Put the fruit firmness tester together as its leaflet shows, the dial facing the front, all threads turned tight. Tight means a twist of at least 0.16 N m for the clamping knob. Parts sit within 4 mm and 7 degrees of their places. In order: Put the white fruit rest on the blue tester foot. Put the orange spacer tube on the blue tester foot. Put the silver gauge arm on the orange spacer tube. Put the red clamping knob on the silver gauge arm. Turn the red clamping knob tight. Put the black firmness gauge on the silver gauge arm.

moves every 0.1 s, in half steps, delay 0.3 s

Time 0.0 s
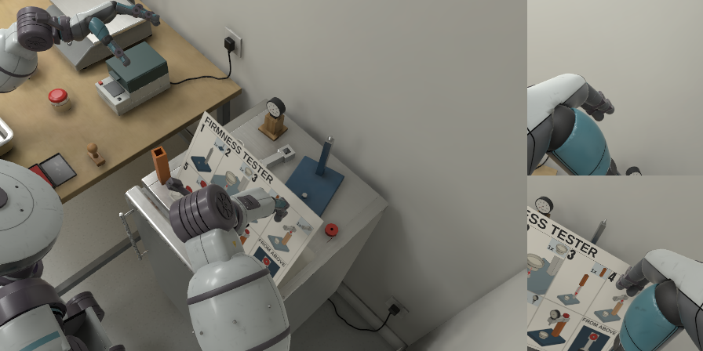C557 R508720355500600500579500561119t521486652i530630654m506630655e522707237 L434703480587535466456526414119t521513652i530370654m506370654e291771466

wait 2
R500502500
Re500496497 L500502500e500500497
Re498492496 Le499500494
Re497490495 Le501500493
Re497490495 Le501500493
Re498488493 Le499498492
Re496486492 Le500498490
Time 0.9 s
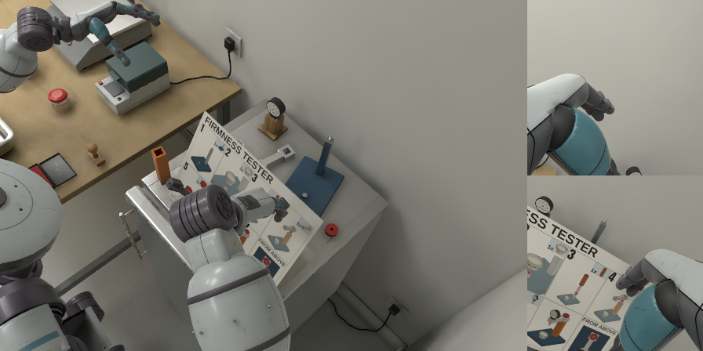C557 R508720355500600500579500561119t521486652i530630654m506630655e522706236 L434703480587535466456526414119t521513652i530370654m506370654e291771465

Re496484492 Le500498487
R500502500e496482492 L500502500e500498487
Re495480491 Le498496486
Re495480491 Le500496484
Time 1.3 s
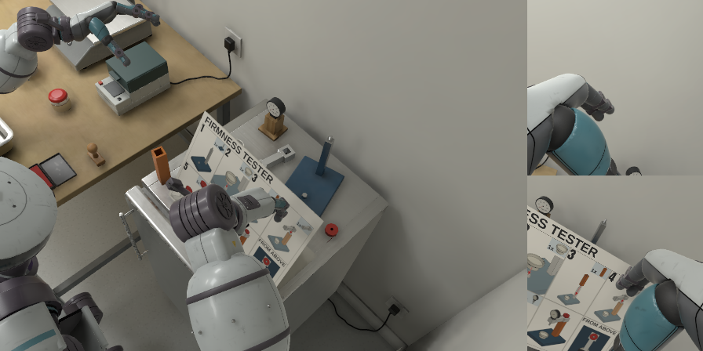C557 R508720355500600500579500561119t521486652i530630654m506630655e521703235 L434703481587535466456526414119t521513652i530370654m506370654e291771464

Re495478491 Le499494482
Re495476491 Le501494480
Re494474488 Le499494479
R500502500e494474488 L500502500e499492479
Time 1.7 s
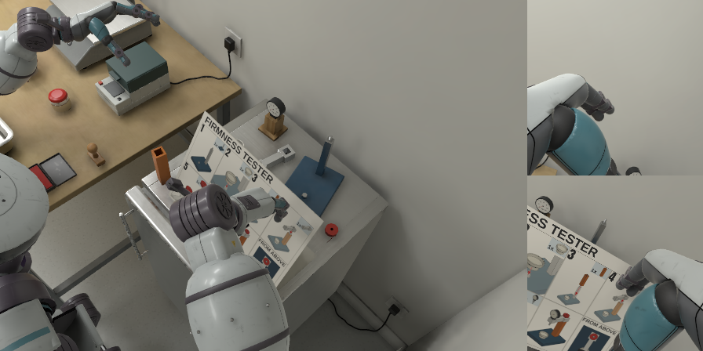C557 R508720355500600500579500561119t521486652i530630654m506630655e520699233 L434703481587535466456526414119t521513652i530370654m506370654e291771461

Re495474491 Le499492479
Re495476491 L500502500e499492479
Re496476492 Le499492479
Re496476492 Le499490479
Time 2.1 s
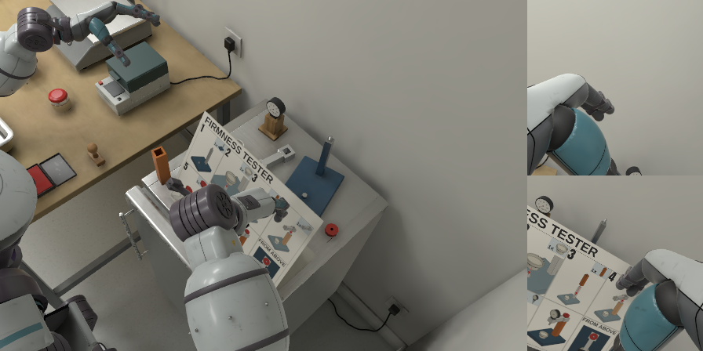C557 R508721355500600500579500561119t521486652i530630654m506630655e519694231 L434704481587535466456526414119t521513652i530370654m506370654e290769456

Re496474492 L500502500e500490477
Re495472491 Le499488476
Re495472491 Le499486476
Re493472492 Le499484476
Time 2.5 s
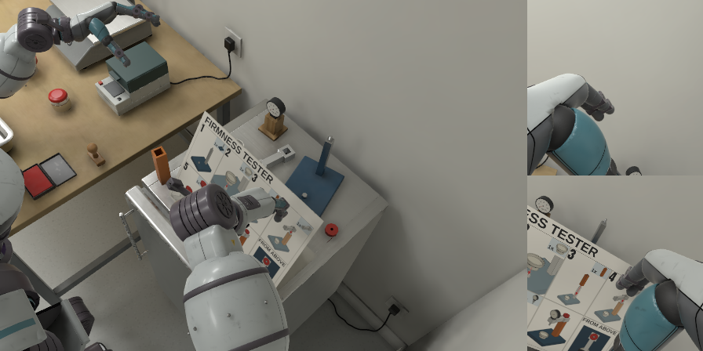C557 R508721355500600500579500561119t521486652i530630654m506630655e518689230 L434704480587535466456526414119t521514652i530370654m506370654e290768452

Re493472492 Le499484476
Re493470492 Le499484476
R500502500e495470493 L502502501e499484476
Re494470495 Le498482473
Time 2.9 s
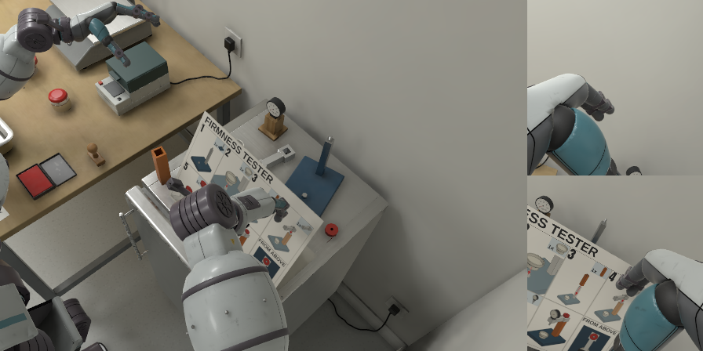C557 R508721355500600499579501561119t521486652i530630654m506630655e517683228 L434704481587535466456526414119t521513652i530370654m506370654e290765447

Re492468494 Le497478472
Re492464494 Le498478470
Re492462494 L500502497e498478470
Re491462495 Le497476472
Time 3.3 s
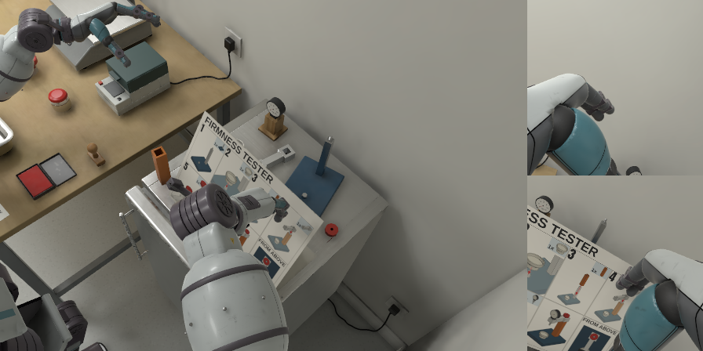C557 R508721355500600499579501561119t521486652i530630654m506630655e516677227 L434704481587535466456526414119t521514652i530370654m506370654e289762442

R500498500e491464495 Le497474472
Re488462496 Le498474473
Re488460496 L500500500e498474473
Re488460496 L500500500e500474474
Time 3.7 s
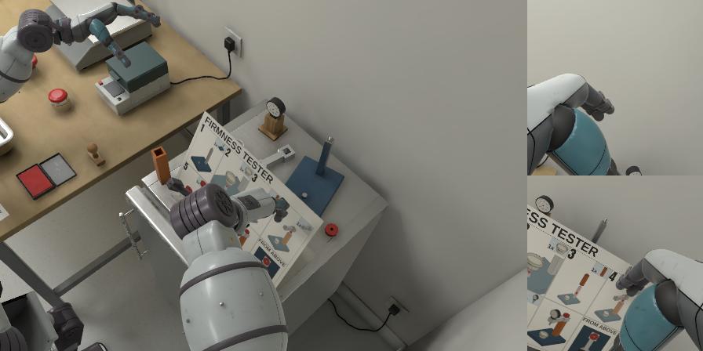C557 R508721355500600499579500561119t521486652i530630654m506630655e514670226 L434704480587535466456526414119t521514652i530370654m506370654e289758435

Re490466497 Le501478480
R500498500e491474498 Le500482484
Re491480498 L500500500e500486487
Re491480498 Le502486491
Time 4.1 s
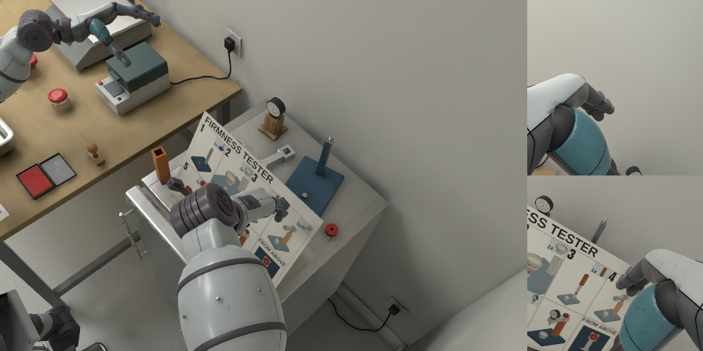C557 R508721355500600499579501561119t521486652i530630654m506630655e512662225 L434704481587535466456526414119t521513652i530370654m506370654e288753430

Re492484497 Le501488493
R500498500
R500494500e496490499 L500494500e500494497
Le501496498
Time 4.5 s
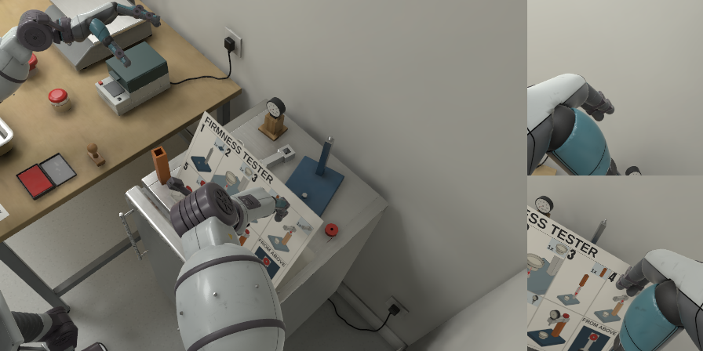C557 R508720355500600499579500561119t521486652i530630654m506630655e510657225 L434703480587535466456526414119t521514652i530370654m506370654e288750427

L500492500
hold
R500498500
hold
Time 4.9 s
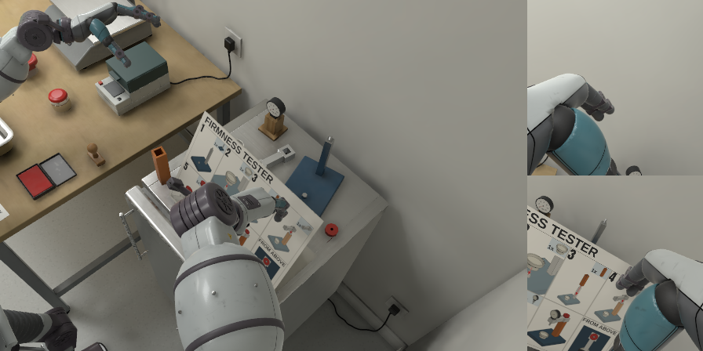C557 R508720355500600500579500561119t521486652i530630654m506630655e509655225 L434703481587535466456526414119t521514652i530370654m506370654e288748426

hold
hold
Re500520497
Re500536497
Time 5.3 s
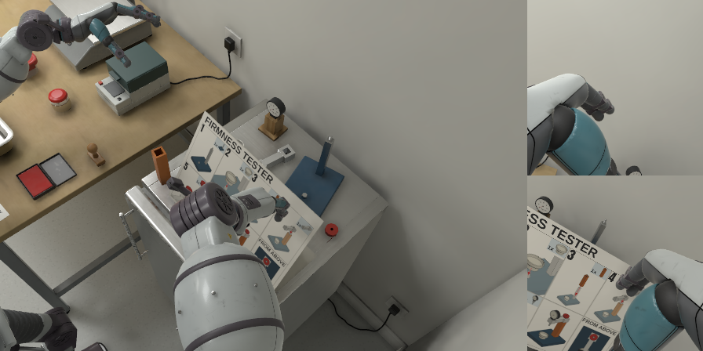C557 R508720355500600500579500561119t521486652i530630654m506630655e509655225 L434704481587535466456526414119t521514652i530370654m506370654e288749426

Re500542497
Re500540497
Re500540497
Re498540499
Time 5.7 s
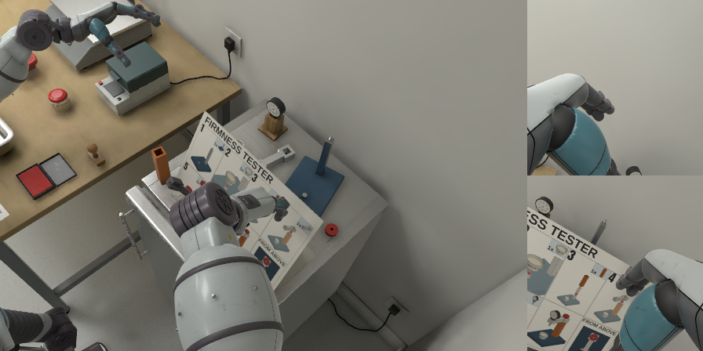C557 R508720355500600500579500561119t521486652i530630654m506630655e509658225 L434703481587535466456526414119t521514652i530370654m506370654e288748426

Re499540502
Re499540502
Re499542502
Re498540503
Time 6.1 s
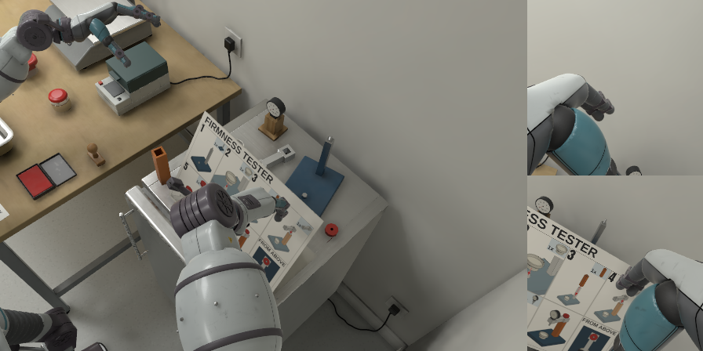C557 R508720355500600500579500561119t521486652i530630654m506630655e509667225 L434703481587535466456526414119t521514652i530370654m506370654e288748426

Re496540505
Re496542505
Re495544506
Re495544506
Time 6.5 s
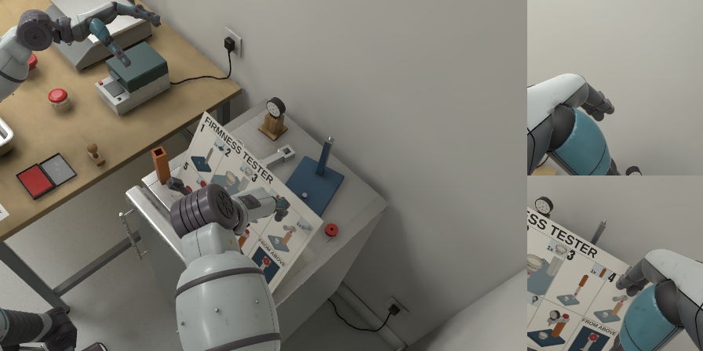C557 R508720355500600500579500561119t521486652i530630654m506630655e509675225 L434703480587535466456526414119t521514652i530370654m506370654e288748426

Re494544508
Re493548509
R500500500e491550511
Re491550511
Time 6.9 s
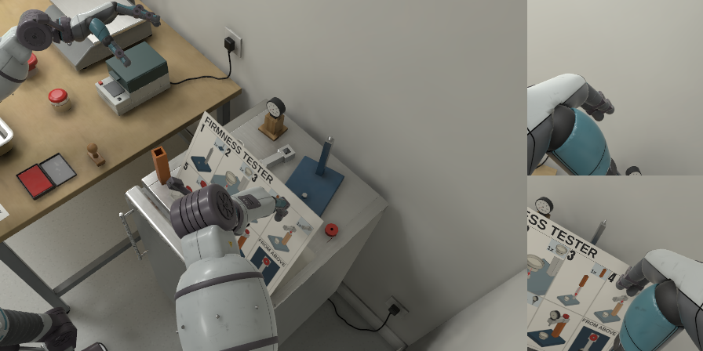C557 R508720355500600500579500561119t521486652i530630654m506630655e508684226 L434703480587535466456526414119t521514652i530370654m506370654e288748426

Re492550514
Re489552517
Re488554518
Re487556520
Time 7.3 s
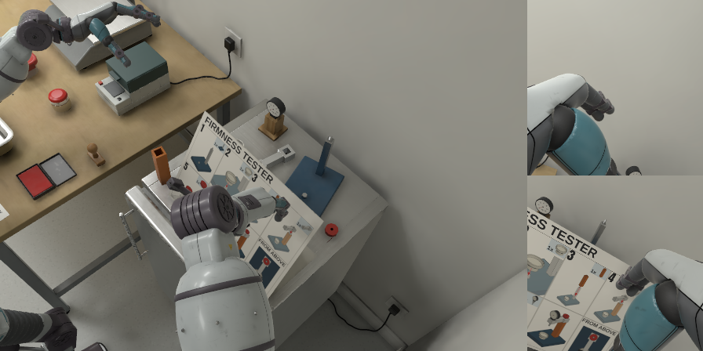C557 R508720355500600500579500561119t521486652i530630654m506630655e506693228 L434704480587535466456526414119t521514652i530370654m506370654e288748426

Re484558523
Re483560525
Re482558526
hold
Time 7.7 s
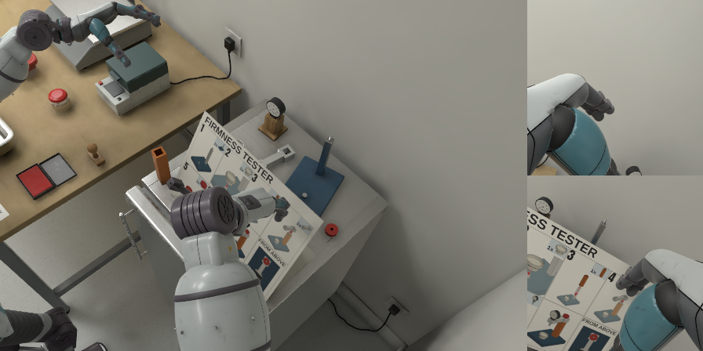C557 R508720355499600500579500561119t521486652i530630654m506630655e504704231 L434704480587535466456526414119t521514652i530370654m506370654e288748426

Re494518511
hold
hold
hold
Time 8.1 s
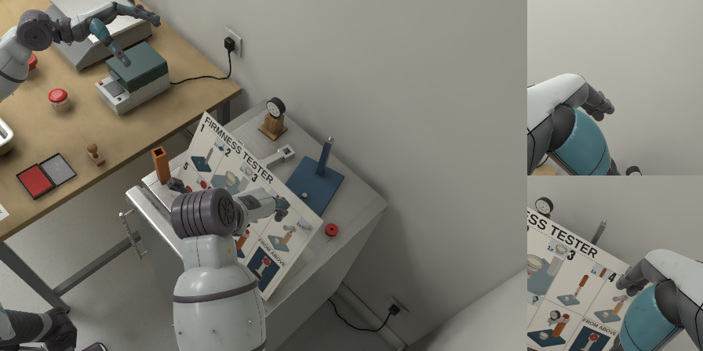C557 R508720355500600500579500561119t521486652i530630654m506630655e500715235 L434703481587535466456526414119t521514652i530370654m506370654e288748426

hold
R504498501500494497500t500503501i500497501m500497500 L504498495505502504500t500497501i500503501m500503500
R512496502498486496500t500506501i500493501m500493500 L509498489509506507500t500494501i500507501m500507500
R519492502498476493500t500510501i500490501m500490500 L516496482517512511500t500491501i500510501m500510500
R523490503497470490500t500511500i500490500m500489500 L523498477521516512500t500490500i500510500m500511500
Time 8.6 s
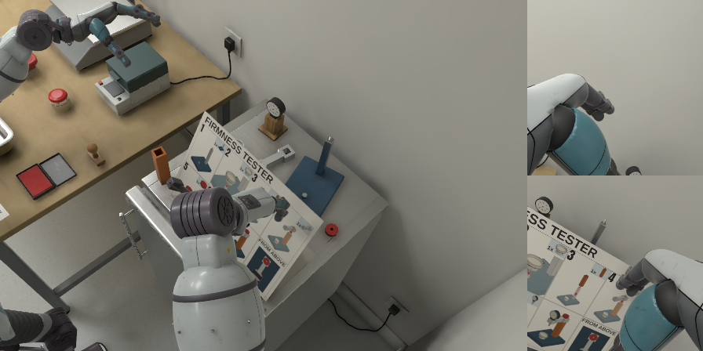C557 R508720355500600500579500561119t521486652i530630654m506630655e500716236 L434703480587535466456526414119t521513652i530370654m506370654e288748426

R528488504497466490500t500510500i500491500m500489500 L527496473526518515500t500489500i500509500m500511500
R528488504497462490500t500510500i500491500m500489500 L528496471528518517500t500489500i500509500m500511500
R528486504499460489500t500510500i500490500m500490500 L528494468528520517500t500489500i500510500m500510500
R529488502499460489500t500511500i500490500m500490500 L528496468528520517500t500489500i500510500m500510500
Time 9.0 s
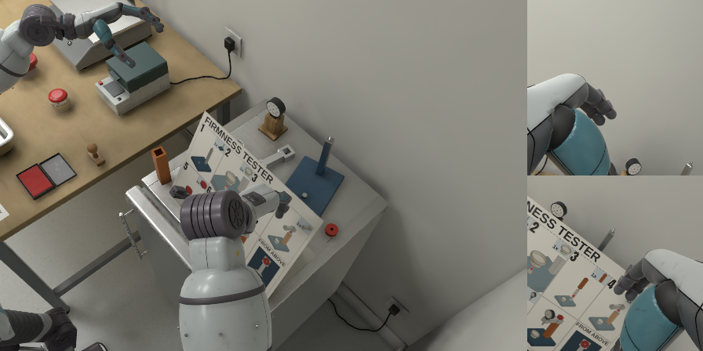C557 R512718356506600498567498574099t522499653i530617655m506618654e500713233 L438704476581546464447533422099t522502653i530383655m506382654e288743431

R529488502499462489500t500511500i500490500m500489500 L529496467528520517500t500489500i500510500m500511500
R530488504499462489500t500504500i500499500m500499500 L529496467528520517500t500497500i500501500m500501500
R530488504499462489500t501515499i500491499m500495499 L530498468526520518500t501485499i500509499m500505499
R530486504497462490500t499500500i500498500m500498500 L530496468529518518500t499500500i500502500m500502500
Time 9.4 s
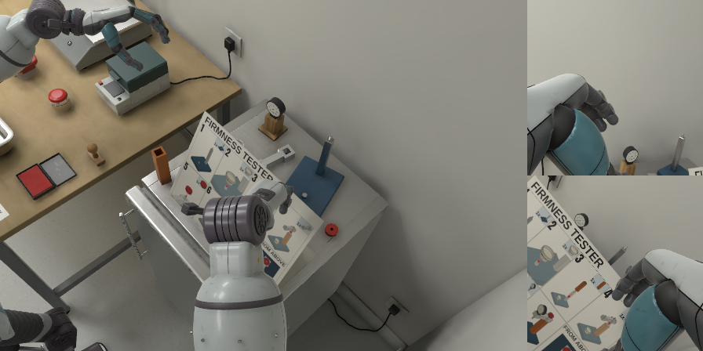C557 R518716356514599498544495590073t522511653i530604655m506605654e501709229 L443704470569563465433540438073t522488653i530396655m506395654e289733441

R529486502497462490500t500499500i500499500m500499500 L529496467529518518500t500501500i500501500m500501500
R529486502499460489500t499496500i500501500m500499500 L527496465528520517500t499504500i500499500m500501500
R529488502499460489500 L529496467528520517500
R529488502496462489500t500501500i500499500m500498500 L529496467528520517500i500501500m500502500
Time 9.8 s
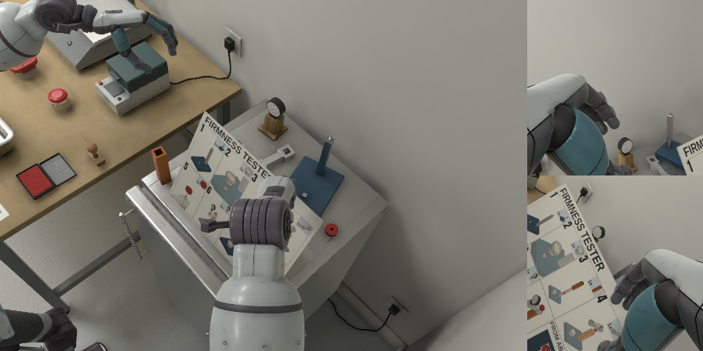C557 R524713357522598501517495598059t522520653i530598655m506600654e501705227 L448704463556577471420541456059t522480653i530402655m506401654e294724451

R529488502496462489500 L529496467528520517500
R529488502499462489500 L529498467528520517500
R530488501499462489500 L530498465528518517500
R532486502496462489500 L530498462528518517500
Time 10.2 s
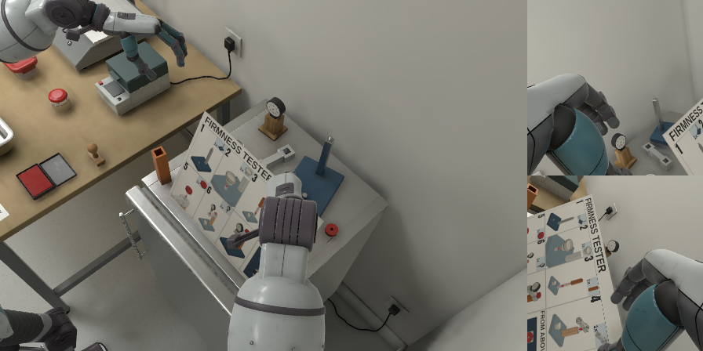C557 R530710358529596506489497599061t521518653i530599655m506599654e503703227 L453704457543588480411538476061t521483653i530401655m506402654e303718458

R532486502496462489500 L530498462528520517500
R529488502496462489500 L527500465528520517500
R529488502497464490500 L526500467526518515500
R524490501497468490500 L524498470522516515500
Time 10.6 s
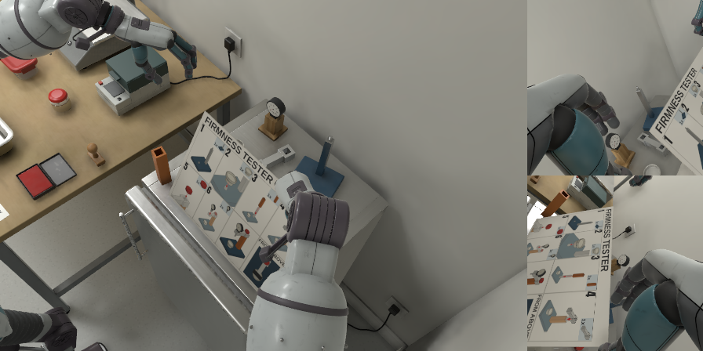C557 R537708358534593513462501592060t521518653i530598655m506598654e504701230 L458704450530595494405530495061t521482653i530402655m506402654e316715463

R519490502498474493500 L519498476517512511500
R514494501498482493500 L512498484514508508500
R507496501498490496500 L505500491
hold
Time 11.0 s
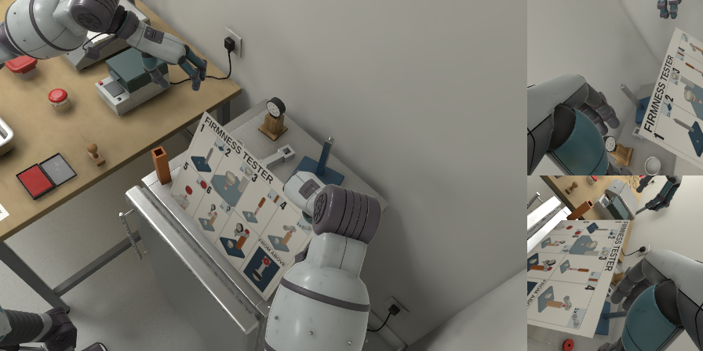C557 R542706359536591520440506580060t521518653i530598655m506598654e507700235 L463705445520598508402519512060t521482653i530402655m506402654e330712466

hold
hold
B501500500
B508499502
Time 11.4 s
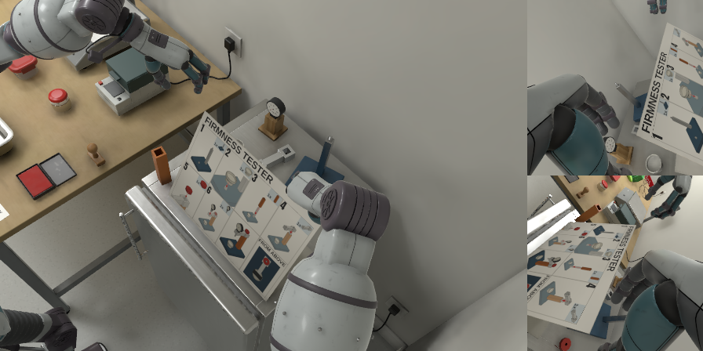C557 R544705359537590522435508576060t521518653i530598655m506598654e508700237 L464704443517598512402515515060t521482653i530402655m506402654e335711467

B521497505
B537496509
L512508507 B550495512
B559494515
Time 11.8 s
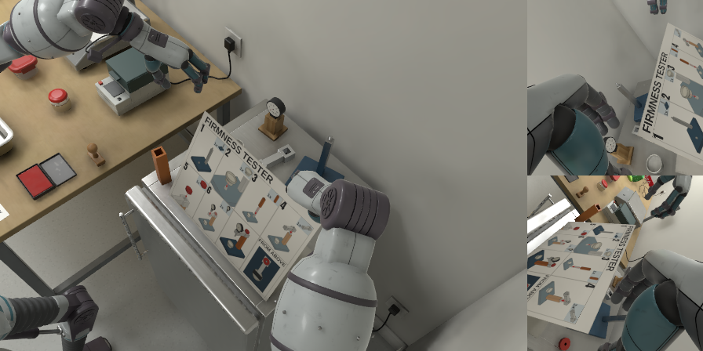C557 R544704360537590522435508576060t521518653i530598655m506598654e509700238 L464704444518598512402516514060t521482653i530402655m506402654e335711467

B562493515
B559493515
B552494513
B540496510
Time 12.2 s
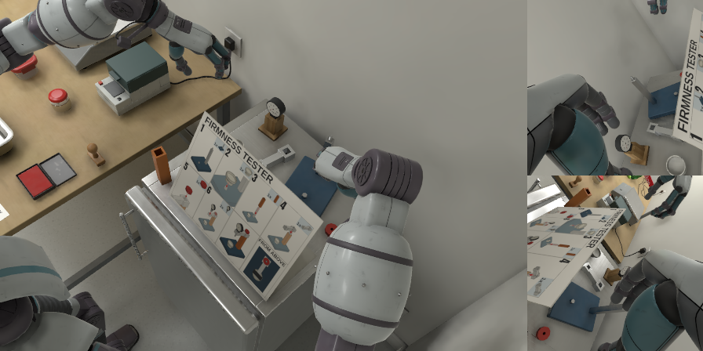C557 R561705378536590523433508574060t521518653i530598655m506598654e526700252 L478705459517598513402516511060t521482653i530402655m506402654e346711476

B526497506
hold
hold
hold
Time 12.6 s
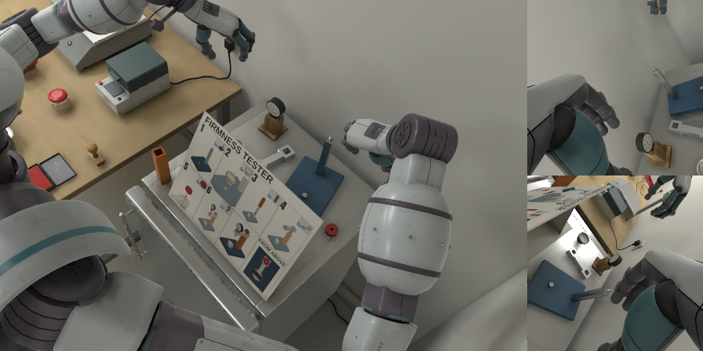C557 R577705396535591524430508571060t521518653i530598655m506598654e548700270 L491705474516598513401515508060t521482653i530402655m506402654e359711487

hold
hold
hold
hold
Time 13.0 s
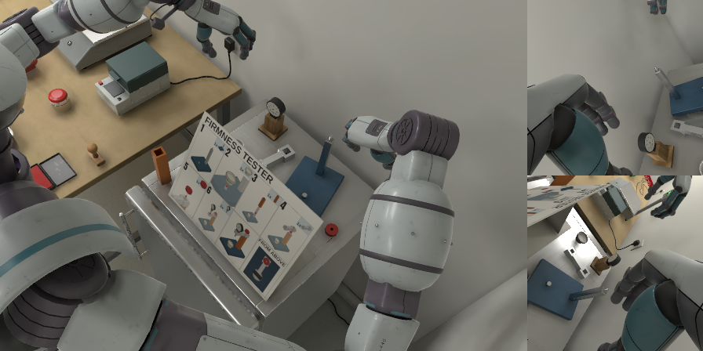C557 R576704396535590524430508571060t521518653i530598655m506598654e550700272 L490704473517598513402516507060t521482653i530402655m506402654e360711488

hold
hold
hold
R500500500 Lm500499500
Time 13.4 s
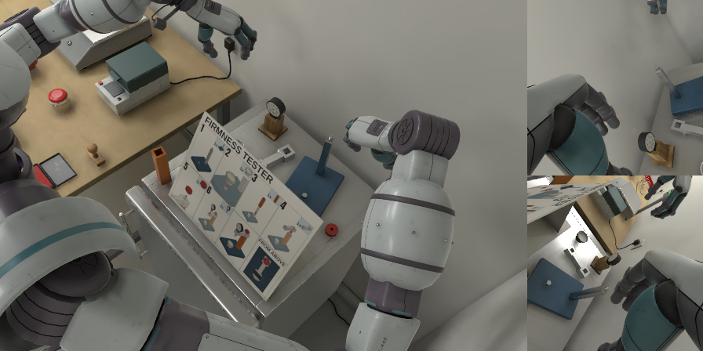C557 R577705397535591524430508571060t521518653i530598655m506598654e550700272 L492705475516598513401515507060t521482653i530402655m506402654e360711488

L497512503501506501500t500504500i500496500m500496500
L490524505503514500500t500507500i500493500m500492500
L478540507507522498500t500507500i500493500
L469552507507530498500
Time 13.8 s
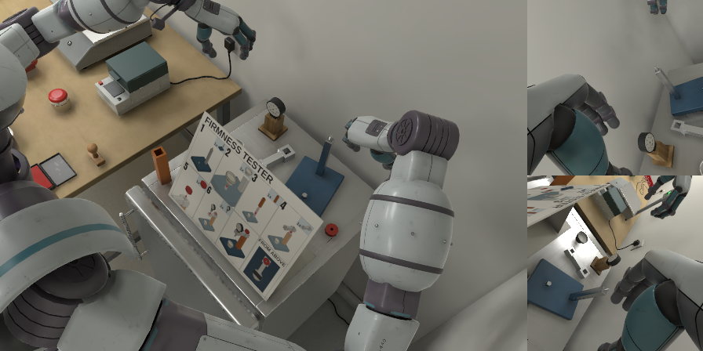C557 R577705396535590524430508571060t521518653i530598655m506598654e550700272 L491704474517598513402516508061t521483653i530402655m506401654e360711488

L466562507508534500500
L466566510510536498500
L468568508510538498500
L470566505508538500500
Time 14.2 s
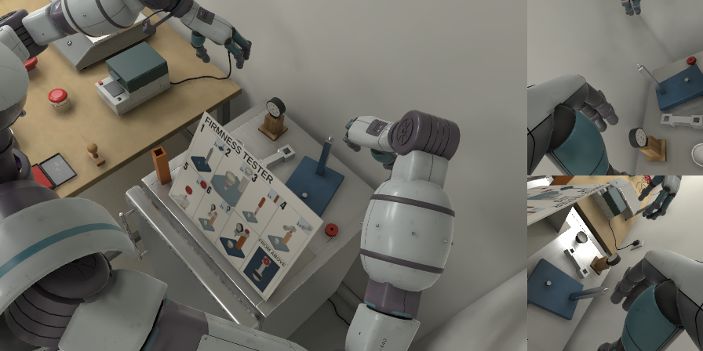C557 R577705396535590524430508571060t521518653i530598655m506598654e550700272 L486713475519597515404515525075t521489653i530394655m506394654e352712487

L473566503508538500500
L476566500510538498500
L479568497511536500500
L483568489510536501500
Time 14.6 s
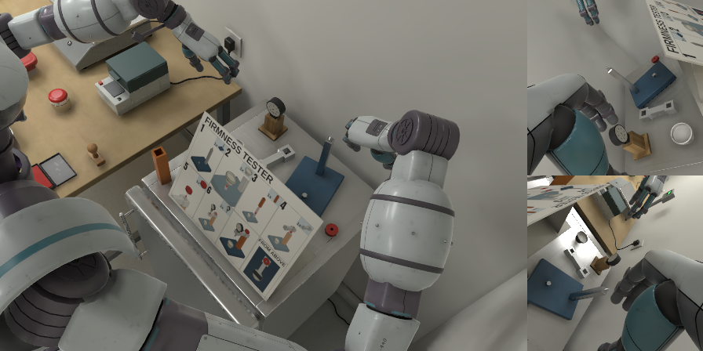C557 R577705396535590524430508571060t521518653i530598655m506598654e550700272 L480727477524596516415513551076t521490653i530394655m506394654e342713484

L489568482510538501500
L499568475510538501500
L514564458510538501500
L527562444508536500500
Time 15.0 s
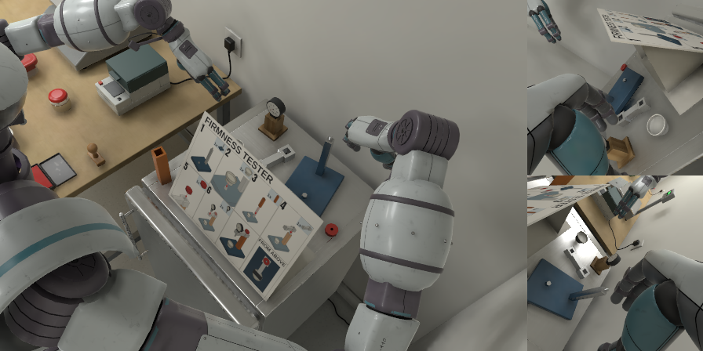C557 R577705396535590524430508571060t521518653i530598655m506598654e550700272 L476741475530594515432510572076t521490653i530394655m506394654e337715481

L541560429508534500500
L549556426508530500500
L548554436508524500500
L543554453506518500500
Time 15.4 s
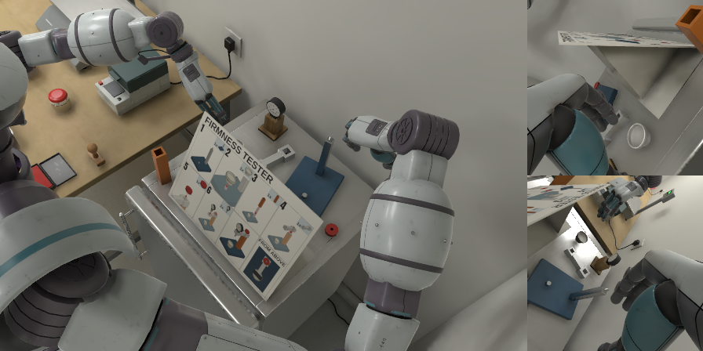C557 R577705396535590524430508571060t521518653i530598655m506598654e550700272 L480754466534593513453505588076t521490653i530394655m506394654e343722479

L530550476
L520540494
L509522502500500500500
L501508501
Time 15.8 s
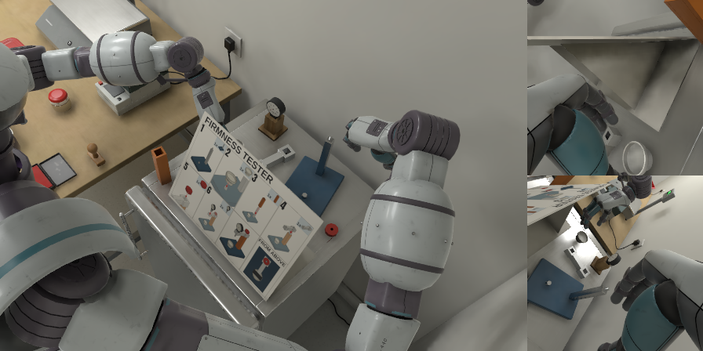C557 R577705396535590524430508571060t521518653i530598655m506598654e550700272 L489765454536592512468500595076t521490653i530394655m506394654e355730476

hold
hold
hold
Le497474519
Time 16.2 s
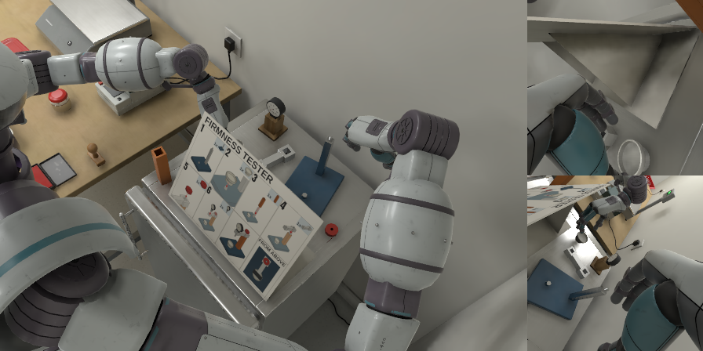C557 R577705396535590524430508571060t521518653i530598655m506598654e550700272 L491769454536592512469500595076t521490653i530394655m506394654e358733475

Le494452533
L501498501e494440538
Le497442535
Le500442533
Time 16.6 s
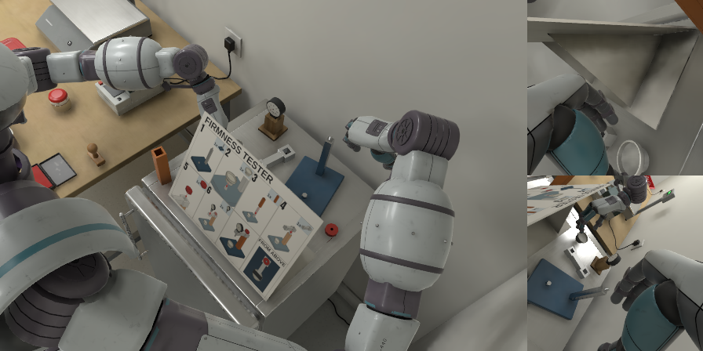C557 R577705396535590524430508571060t521518653i530598655m506598654e550700272 L491770454536592512468500595076t521490653i530394655m506394654e357731476

L500498500e501444531
Le503444530
Le505446527
L500500500500502500500e505446524
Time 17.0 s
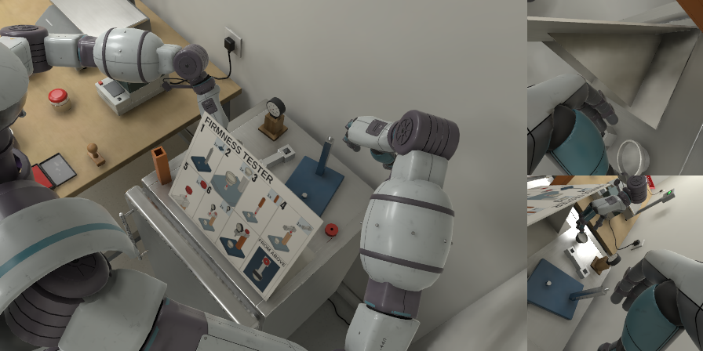C557 R577705396535590524430508571060t521518653i530598655m506598654e550700272 L491770454536592512468500595076t521490653i530394655m506394654e357719484

Le508446521
Le509448519
Le509448519
Le511448518
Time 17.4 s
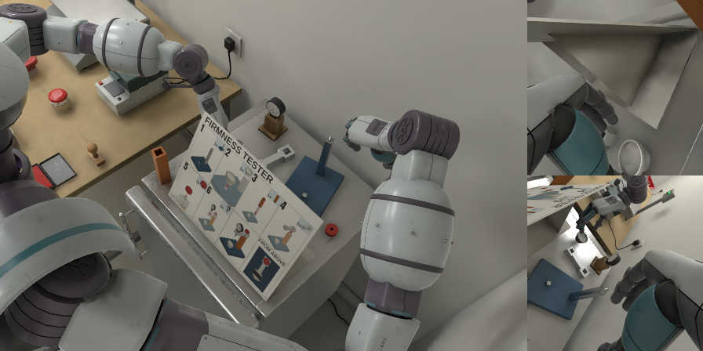C557 R577705396535590524430508571060t521518653i530598655m506598654e550700272 L491769454536592512469500595076t521490653i530394655m506394654e358708489

Le512450516
Le513450515
Le515450514
Le515450514
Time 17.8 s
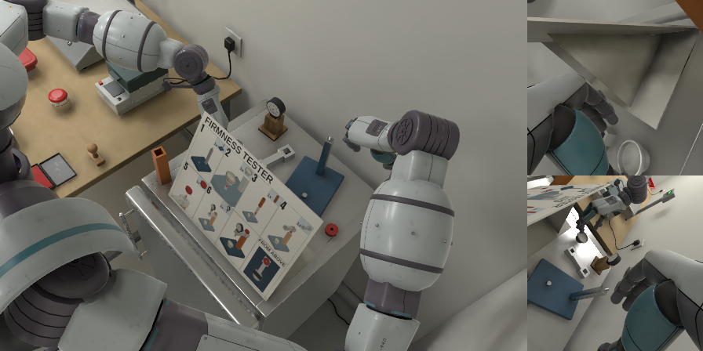C557 R577705396535590524430508571060t521518653i530598655m506598654e550700272 L491770454536592512469500595076t521490653i530394655m506394654e360697493

Le516450512
Le517452511
Le519450509
Le520450508
